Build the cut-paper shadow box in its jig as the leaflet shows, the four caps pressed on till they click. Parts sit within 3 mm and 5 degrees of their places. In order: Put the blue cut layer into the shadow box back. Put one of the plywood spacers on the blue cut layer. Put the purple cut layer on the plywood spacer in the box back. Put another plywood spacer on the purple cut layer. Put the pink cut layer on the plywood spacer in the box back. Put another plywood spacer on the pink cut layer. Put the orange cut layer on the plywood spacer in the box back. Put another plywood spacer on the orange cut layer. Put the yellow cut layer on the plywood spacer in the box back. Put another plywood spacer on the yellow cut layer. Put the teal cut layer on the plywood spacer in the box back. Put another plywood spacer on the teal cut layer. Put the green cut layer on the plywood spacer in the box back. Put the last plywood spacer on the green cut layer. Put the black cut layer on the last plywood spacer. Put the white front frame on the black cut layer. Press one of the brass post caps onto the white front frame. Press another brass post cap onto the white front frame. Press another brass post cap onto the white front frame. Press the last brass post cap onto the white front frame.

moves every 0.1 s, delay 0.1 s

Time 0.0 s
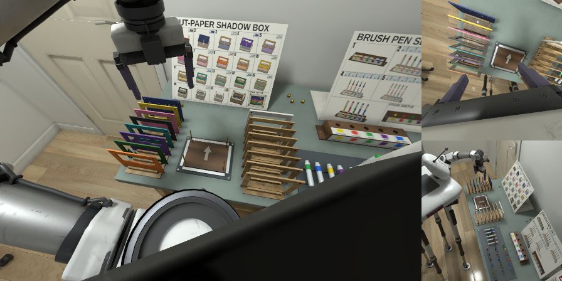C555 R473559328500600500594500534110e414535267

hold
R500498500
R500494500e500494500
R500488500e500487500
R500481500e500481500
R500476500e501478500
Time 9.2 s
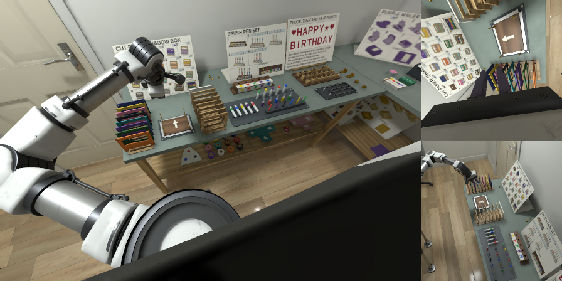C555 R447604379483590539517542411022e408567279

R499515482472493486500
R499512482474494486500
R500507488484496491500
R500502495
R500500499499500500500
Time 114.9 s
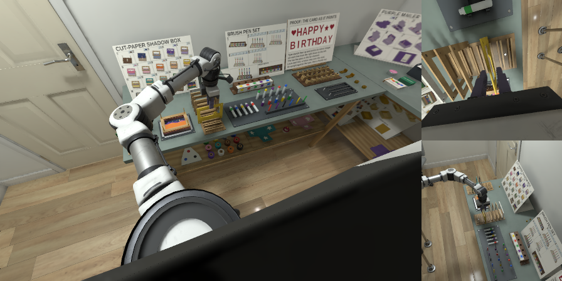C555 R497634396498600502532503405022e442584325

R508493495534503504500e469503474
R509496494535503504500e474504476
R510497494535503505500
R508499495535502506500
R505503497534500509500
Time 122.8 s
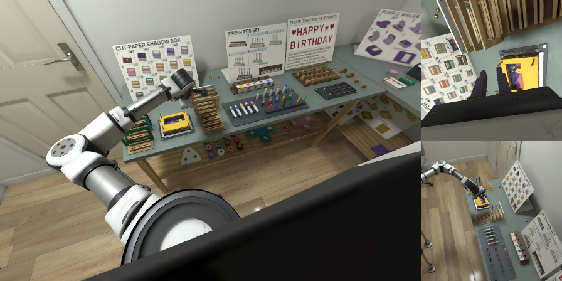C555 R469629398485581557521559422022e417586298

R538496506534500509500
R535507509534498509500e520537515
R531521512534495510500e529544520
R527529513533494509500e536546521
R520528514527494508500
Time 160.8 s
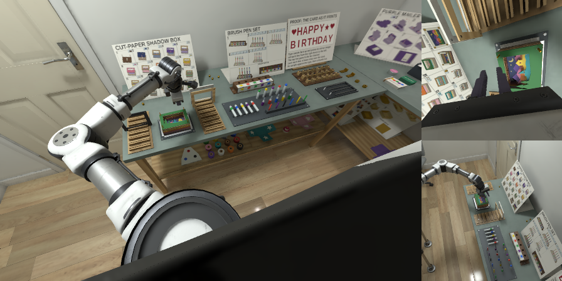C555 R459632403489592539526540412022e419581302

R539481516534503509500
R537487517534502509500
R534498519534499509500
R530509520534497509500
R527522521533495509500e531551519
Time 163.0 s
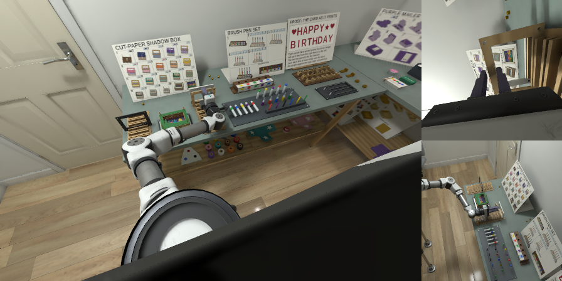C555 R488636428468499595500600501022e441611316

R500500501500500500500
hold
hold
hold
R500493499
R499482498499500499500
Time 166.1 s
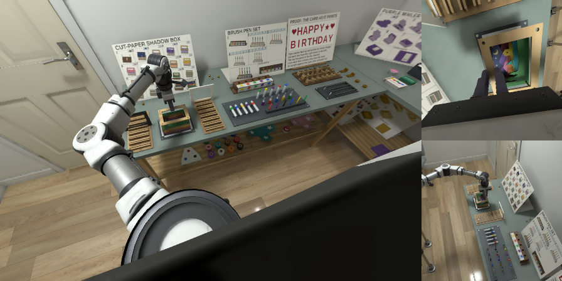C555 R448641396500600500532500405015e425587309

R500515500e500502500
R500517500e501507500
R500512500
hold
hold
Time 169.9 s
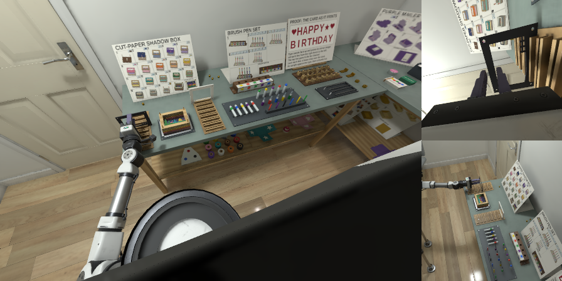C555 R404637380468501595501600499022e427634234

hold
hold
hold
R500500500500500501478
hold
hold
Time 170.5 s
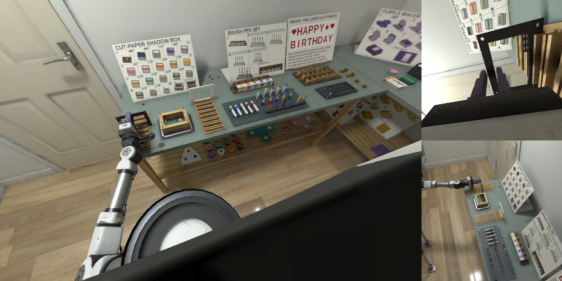C555 R402637383468501595500600499022e426634237

hold
hold
hold
R500494500500499499500
R501484500499499499500
R504475500495497497500
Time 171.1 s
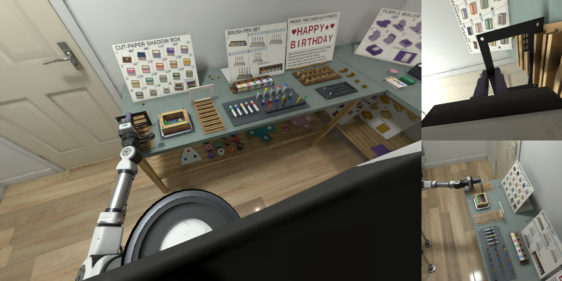C555 R402636383468501595500600500015e426634237

R509473500487493494500e456435510
R515476499478489491500e453417523
R518479498473487489500e461412536
R519480496470486488500e473417544
R520482495470486488500e485428549
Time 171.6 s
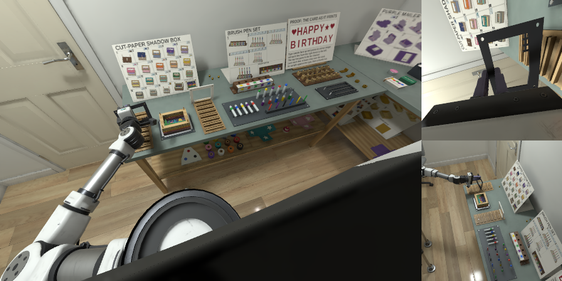C555 R406624382457529585513596475015e407603245

R524486497469488487500
R528492500469491486500
R535501505469496485500
R543512510470502483500
R550522515471507482500
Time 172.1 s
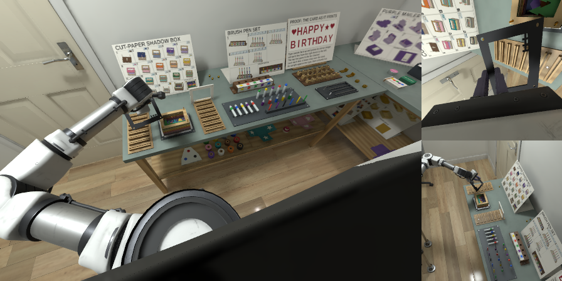C555 R419619381456576548539565435015e405575271

R555529519473511481500
R555532519476513481500e525513553
R551531516479512482500e527516548
R541525512483510486500e525514539
R530518509488507490500e520511528
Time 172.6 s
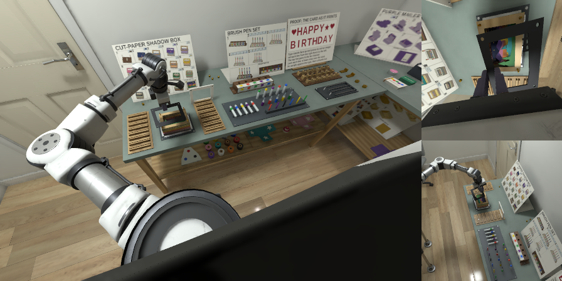C555 R445633389490599512538515409015e417578299

R517510505493504494500
R507504502
R502501500
hold
hold
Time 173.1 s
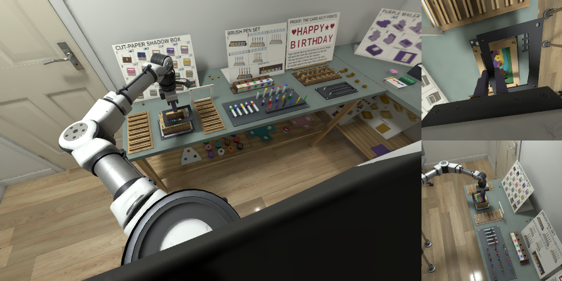C555 R454637391500600500532500405015e422581307

R490504506
R482509512
R480511513
R485510510500501501500
R492510506
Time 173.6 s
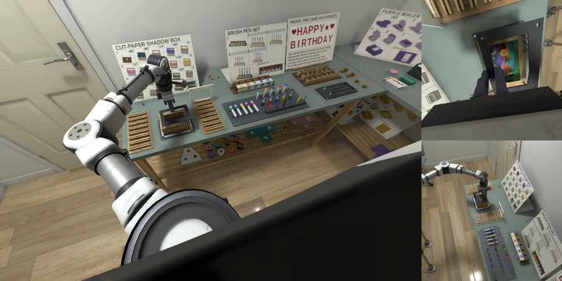C555 R448641395500600500532499405015e424583309

R497511503
R499513501
R500513500
R500509500
hold
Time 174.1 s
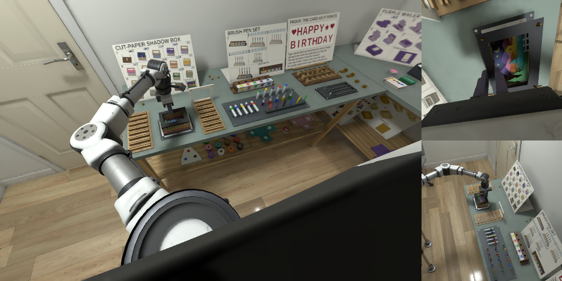C555 R446646397499600500531500405015e425586309

hold
hold
R500500499500500500510
R500500499500500500507
R500500500
hold
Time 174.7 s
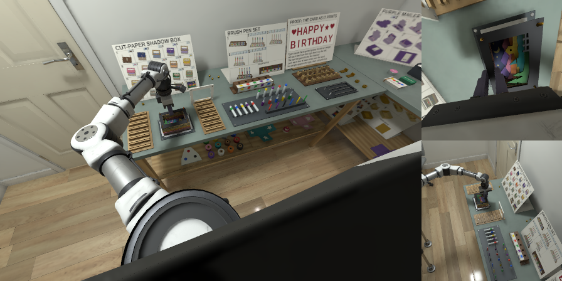C555 R446647396499600500531500405020e425586309

hold
hold
R501493500501500500500
R503481501502500501500e497488498
R510472505509501503500e492484492
R522471511520502505500
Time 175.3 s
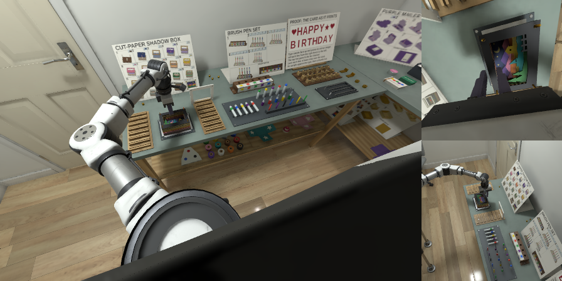C555 R447644397499600501532501405022e424584308

R532474515528503507500
R537476516532503508500
R539477516533503508500
R540477516534504508500e497503495
R539479517534503509500
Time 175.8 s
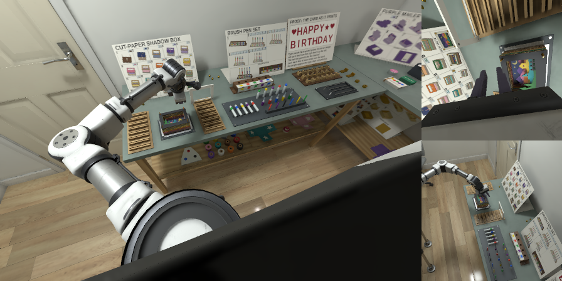C555 R462631404488588546524548415022e419582302

R537484519534502509500
R534494523534500509500
R528506528534498510500
R524518532533496510500
R519527534532494509500e538551521
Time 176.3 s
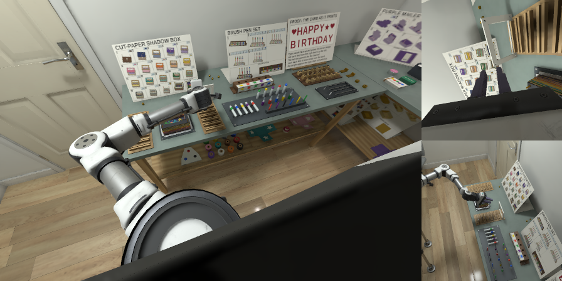C555 R480625415478544587510590457022e424593306

R515529531527494507500e540543520
R509524527520495506500e535530517
R501515525513497504500e527518514
R495507524506498502500e517506511
R493503518e509499508
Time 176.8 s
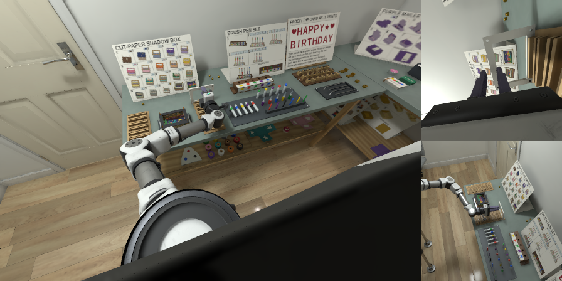C555 R487635430469502595501600498022e441612315

R494501509
hold
hold
hold
hold
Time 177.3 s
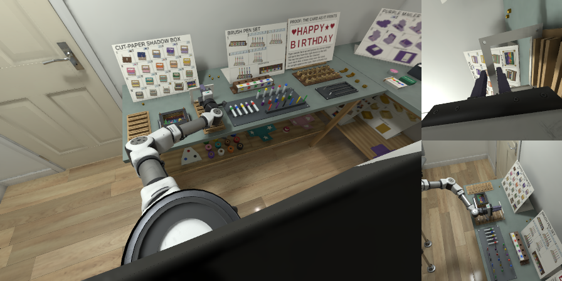C555 R485636435468500595501600500022e443611317

R500500502500500501500
R500500503
R500500503500500501500
hold
hold
hold
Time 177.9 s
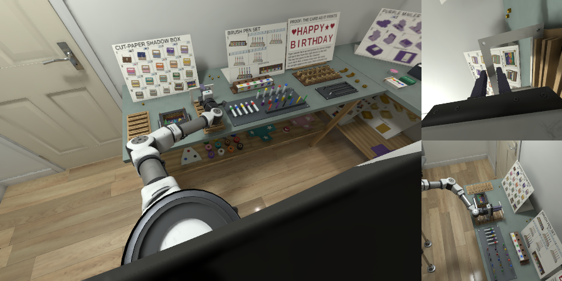C555 R485636436468500595499600500022e443611318

R500500500500500500478
hold
hold
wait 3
R500493499
R500482498499500499500
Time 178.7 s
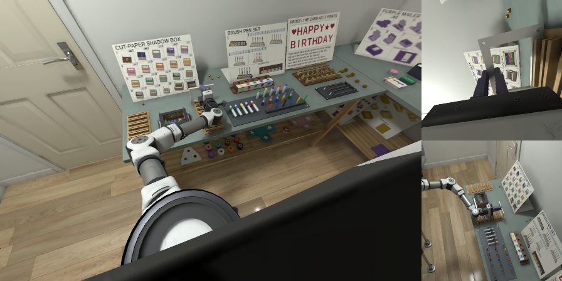C555 R485636436468500595499600500015e443611318

R496474494493500496500
R492473485483501492500
R489473478475502488500e469466488
R488475473470502485500e469459487
R486478470467502484500e473459487
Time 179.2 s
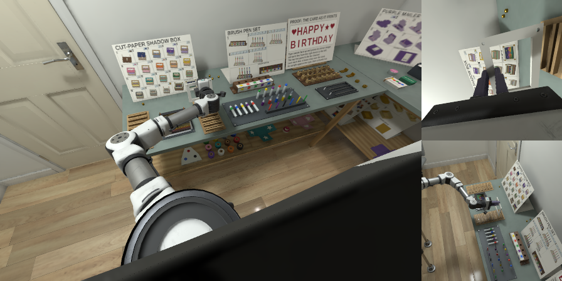C555 R481623427472534590515594469015e432598313

R485482468466502484500e478461488
R482491467465502485500
R478501466465502487500
R473514464464502489500
R468526463463502491500
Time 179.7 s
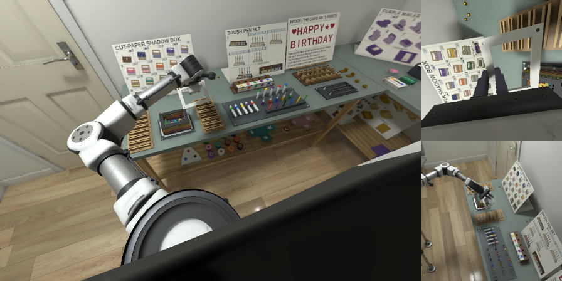C555 R472619412487580559531560426015e424585308

R467533463464502492500
R467536464466502494500
R472531469472501496500e502501502
R479523477480501497500
R487514486488500498500
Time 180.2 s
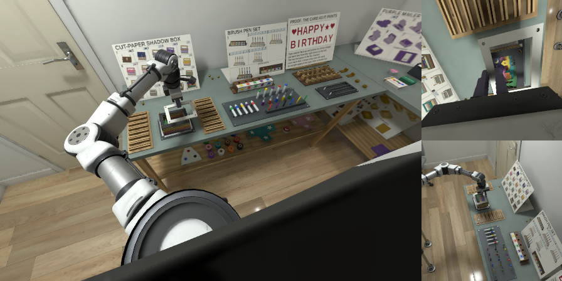C555 R457634394499600507533507406015e423585307

R494507494494500499500
hold
R500500500
hold
R495502503
R486506509
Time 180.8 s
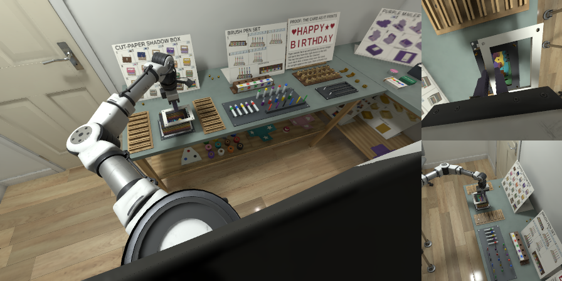C555 R455637392500600500532500405015e423585308

R482509513
R483510513501500500500
R489510509
R495510503
R499511500
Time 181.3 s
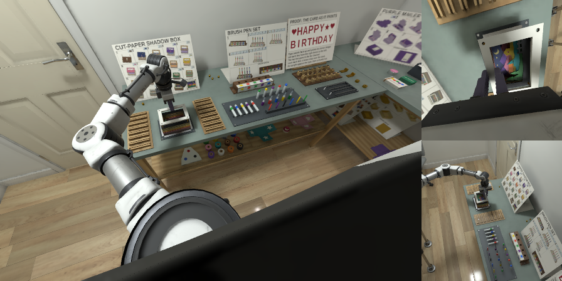C555 R448641397501600500532500405015e425587309

R500513500
R500512500
hold
hold
hold
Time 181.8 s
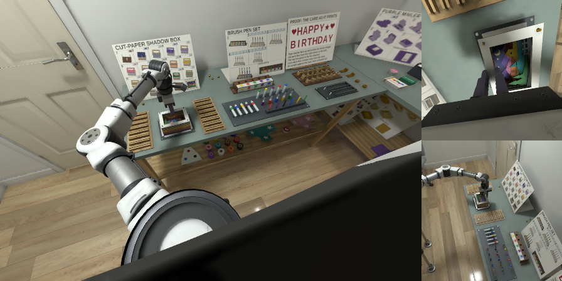C555 R448646397500600500532500405015e426589309

R500500501500500500515
hold
R500500500
hold
hold
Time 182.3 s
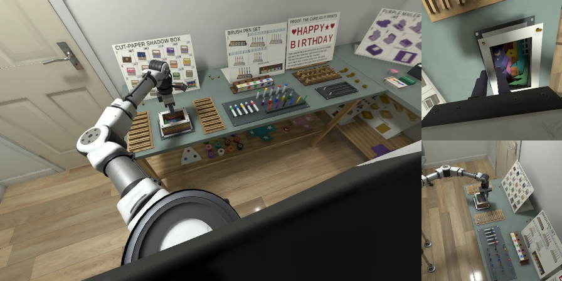C555 R448646397500600500532500405027e426589309

hold
R498494499500499500500
R494484498500496500500e496488498
R483480493500489500500
R469486486500479500500
R457494480500472499500
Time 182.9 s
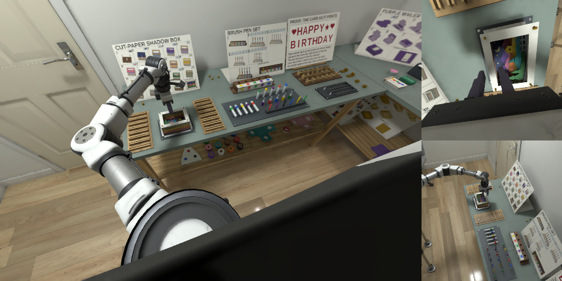C555 R445641396500600500539500408030e424586308

R450498477499467499500
R447498476499465500500e482498472
R447498477499465500500
R446497476500466500500
R445498475500467499500
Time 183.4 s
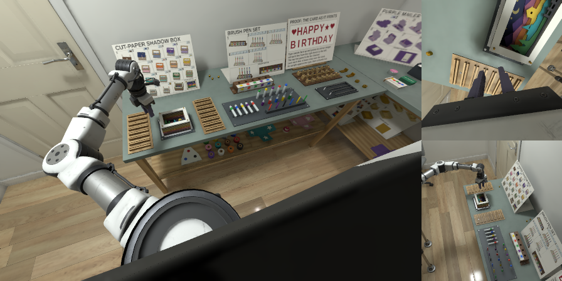C555 R421639385500600500582500443030e415587294

R442497474499471500500e489498475
R441497473499476500500e490494479
R441496473500480500500e491493481
R441497473500482500500e493494485
R442497473500483500500
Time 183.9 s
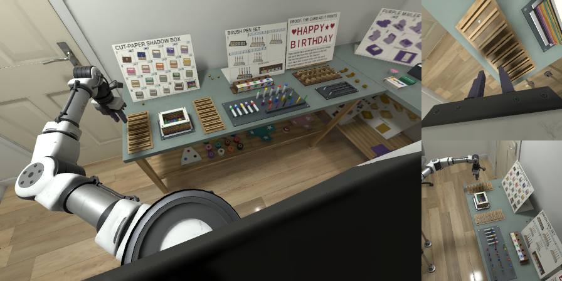C555 R392637371500600500599500488030e409586283

R444497474500484500500
R452497478500487500500
R465498484499491501500
R480499491499494501500
R491500496
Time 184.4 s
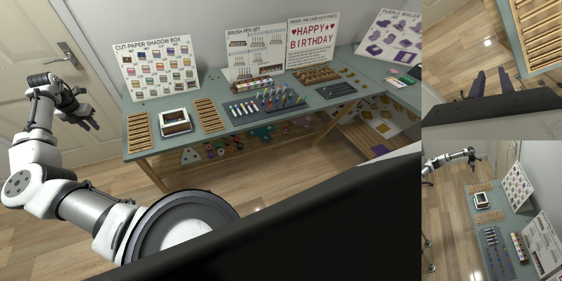C555 R366636359501600500599499513030e408584279

hold
R500500500
hold
hold
hold
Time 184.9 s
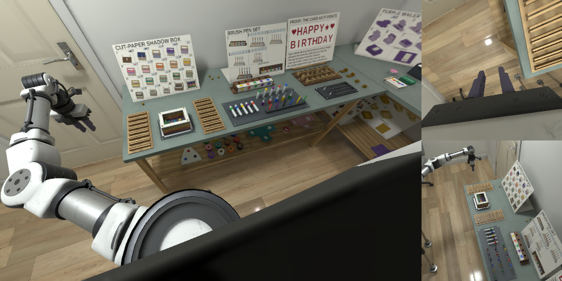C555 R364636358500600500599500516030e408584280

B504497500
B510491500
B519483500
B527476500
B534470500
B539466500
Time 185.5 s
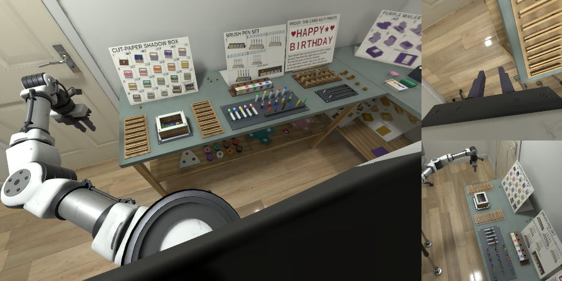C555 R364636358500600500599500516030e408584280

B543462499
B546459499
B549457499
B550457500
B549457500
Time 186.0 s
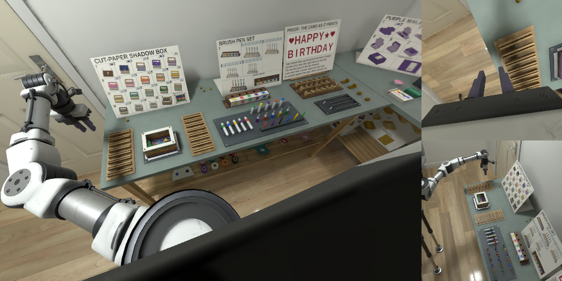C555 R364636358500600500599500516030e408584280

B546459500
B542463500
R500499500 B537467500
B532472500
B525478499
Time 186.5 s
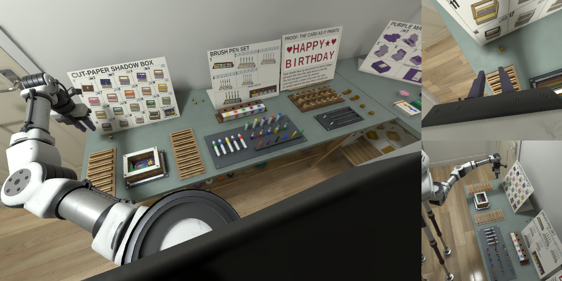C555 R364636358500600499599500516030e408583279

B518485499
B509492500
hold
hold
hold
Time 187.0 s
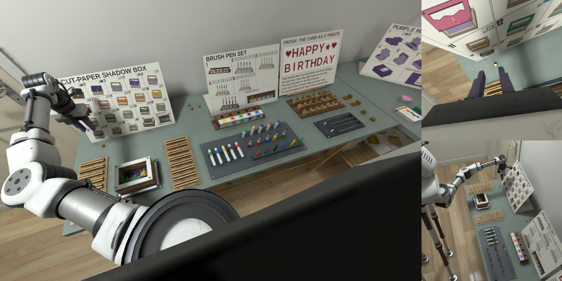C555 R364636358500600499599500516030e408583280

hold
hold
R501509500
R503520500
R504532500
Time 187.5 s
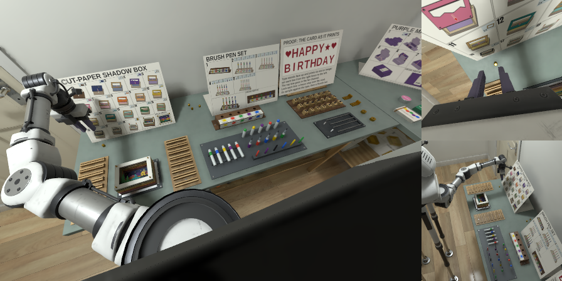C555 R364636358500600500599500516030e408584280

R505536501
R504532500
R503523501
R501512500
hold
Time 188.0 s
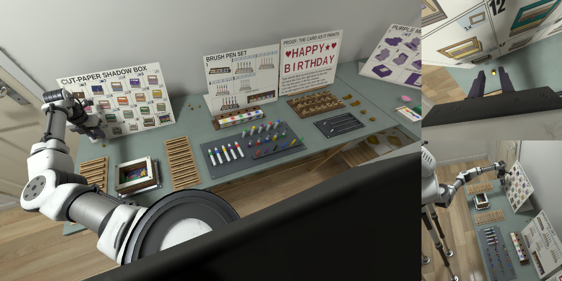C555 R366652359500600500599500516030e409592279

hold
R500500500
R500502499
R502510493e498503489
R503518487501500500500
